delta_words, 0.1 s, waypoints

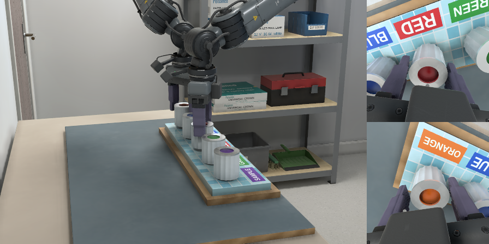R -2 374 1382, 0 100 1, 72 1 -69, 64. L 44 374 1196, 1 100 1, -25 1 -97, 58. Base. Camera 474, 0 29 96, 100 1 0

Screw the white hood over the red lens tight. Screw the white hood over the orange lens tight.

R right 1 up 1 near 2 ccw 3 close 17 L near 1 ccw 3 close 12 B500500500
